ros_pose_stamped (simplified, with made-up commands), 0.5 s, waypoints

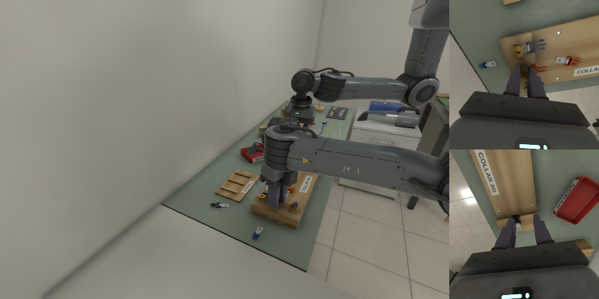R 311 -131 924, 0 0 -100, 100 0 0, 38. L 281 137 857, 0 0 -100, -38 -93 0, 19. Base. Camera 139 614 1279, 48 -74 -47, -85 -53 -4
right_pose: {position: {x: 0.3114, y: -0.1314, z: 0.9240}, orientation: {x: 0.706, y: 0.708, z: 0.000, w: 0.000}}
right_gripper: {position: 0.0384}
left_pose: {position: {x: 0.2810, y: 0.1372, z: 0.8568}, orientation: {x: 0.981, y: -0.193, z: 0.000, w: 0.002}}
left_gripper: {position: 0.0190}
base: {forward: 0.0000, left: 0.0000, turn_left: 0.000}

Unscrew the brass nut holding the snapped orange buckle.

right_pose: {position: {x: 0.3114, y: -0.1315, z: 0.9238}, orientation: {x: 0.706, y: 0.708, z: 0.000, w: 0.000}}
left_pose: {position: {x: 0.2808, y: 0.1372, z: 0.8568}, orientation: {x: 0.999, y: -0.044, z: 0.000, w: 0.002}}
left_gripper: {position: 0.0000}
